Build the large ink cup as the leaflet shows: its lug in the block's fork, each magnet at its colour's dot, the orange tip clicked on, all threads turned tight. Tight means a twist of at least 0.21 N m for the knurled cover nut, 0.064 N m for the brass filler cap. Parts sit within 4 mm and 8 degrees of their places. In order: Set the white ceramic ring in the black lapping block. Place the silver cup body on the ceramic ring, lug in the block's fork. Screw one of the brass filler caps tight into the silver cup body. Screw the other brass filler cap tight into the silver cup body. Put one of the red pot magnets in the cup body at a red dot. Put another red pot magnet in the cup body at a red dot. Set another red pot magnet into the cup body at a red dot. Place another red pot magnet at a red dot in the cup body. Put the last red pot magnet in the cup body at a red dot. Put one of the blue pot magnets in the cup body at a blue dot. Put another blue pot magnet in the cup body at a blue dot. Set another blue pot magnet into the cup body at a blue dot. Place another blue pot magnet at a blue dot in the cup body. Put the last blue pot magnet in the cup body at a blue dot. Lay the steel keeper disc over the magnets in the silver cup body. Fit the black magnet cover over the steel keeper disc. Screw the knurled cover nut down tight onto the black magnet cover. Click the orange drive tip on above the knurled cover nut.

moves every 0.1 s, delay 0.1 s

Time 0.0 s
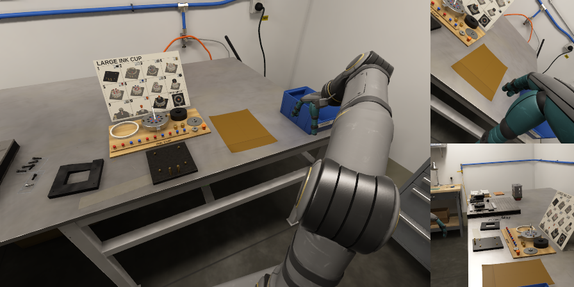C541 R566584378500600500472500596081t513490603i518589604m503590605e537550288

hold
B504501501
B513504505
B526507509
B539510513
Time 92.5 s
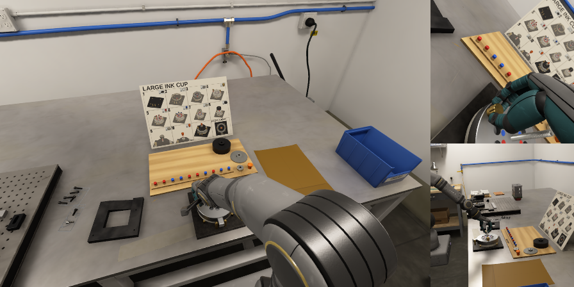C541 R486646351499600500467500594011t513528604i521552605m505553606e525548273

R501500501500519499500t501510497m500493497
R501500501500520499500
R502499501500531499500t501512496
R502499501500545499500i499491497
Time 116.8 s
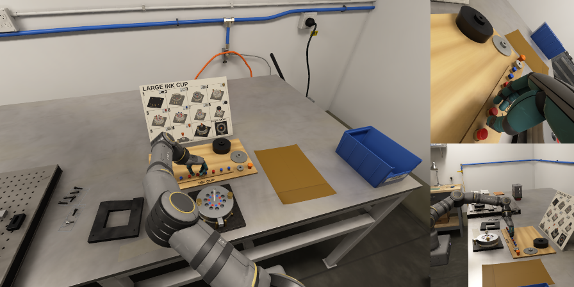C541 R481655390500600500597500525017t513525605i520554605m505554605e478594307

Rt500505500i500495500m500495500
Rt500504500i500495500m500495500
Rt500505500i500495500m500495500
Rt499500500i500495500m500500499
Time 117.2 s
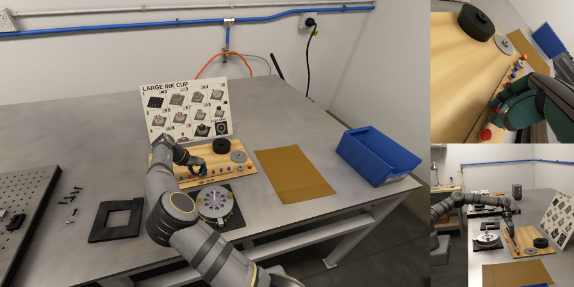C541 R481656390500600500597500525008t513529605i520549605m506549606e478595307

Ri500495500m500501499
Rt500505499i499499500m500497499
Rt501510497i499499499m500494499
hold
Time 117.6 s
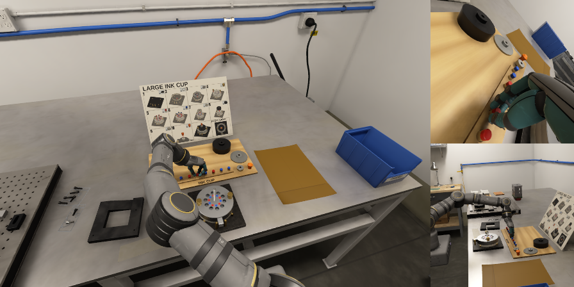C541 R481656390500600500597500525005t512529605i520546606m506549605e478595307

R501499500t501508498i499498499
R501494500t501507498m499495498
R501487500e504491499
R502474498
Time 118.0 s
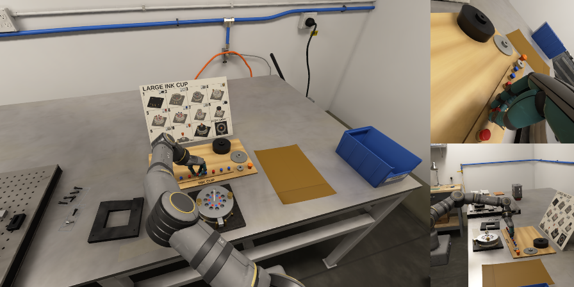C541 R481656390500600500597500525005t513530605i520547606m506548606e478594307

R504462496500499500500
R509454488500498500500
R515451480500496500500
R524457467500494500500i500496499
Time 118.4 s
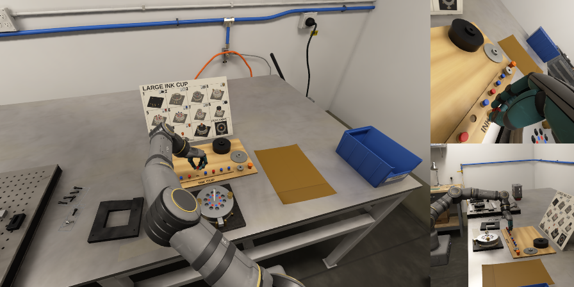C541 R483642388500600500596500527005t513530605i520547606m505548606e480587304

R531465456500492500500t500508497i500496498m500495497e510451446
R537475447500491499500t500509497m500494497e518450439
R540482443500490499500
R542487441499489499500i499497499
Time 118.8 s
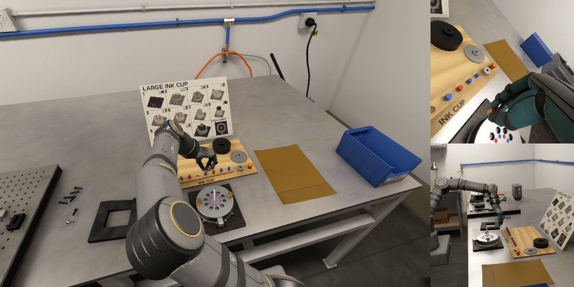C541 R493630373500600501593500536004t513530605i520546605m506548606e483571287

R542488440499489499500
R541489440498488499500
R535494445498488500500
R514510470499491500500
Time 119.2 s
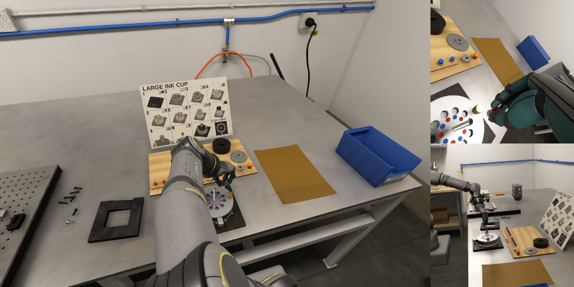C541 R506625354500600501588500547004t513530605i520546605m506548606e497558265

R492527498
R484541512
R488545512
R496537505
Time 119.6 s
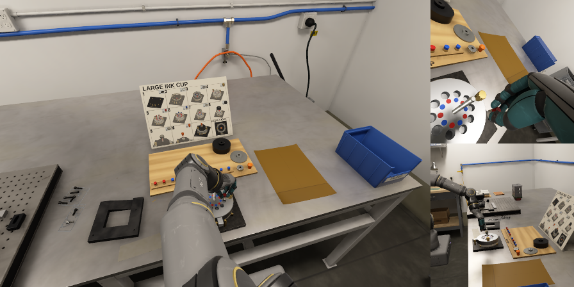C541 R507633349500600500584500554004t513530605i520546605m506548606e500557261

R499526502500500500500
R500514501
hold
hold
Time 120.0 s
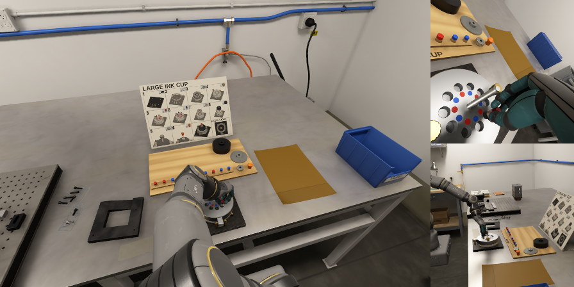C541 R506644350501600500584500554004t513530605i520546605m506548606e495559265

hold
R501502502
R501504502
R500506502
R500506502
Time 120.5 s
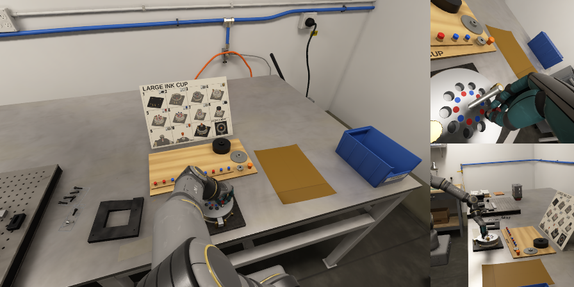C541 R506645350500600500584500554004t513530605i520546605m506548606e494559266

R500506501
R501506501t500507498i499497499m500496498
Rt500502500i500499500m500499500
Rt500499500i500501500m500501500
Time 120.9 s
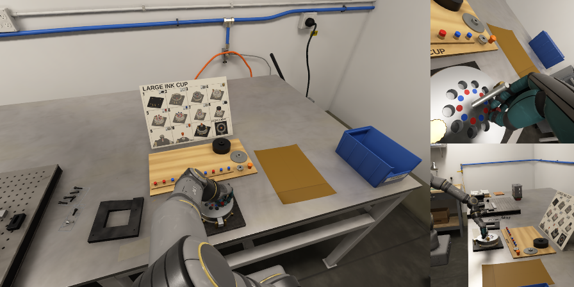C541 R505647350500600500584500554004t513530605i520546605m506548606e493560267

Rt500499500i500501500m500501500
Rt500498500i500502500m500502500
Rt500498500i500503500m500502500
Rt500496500i500506500m500505500
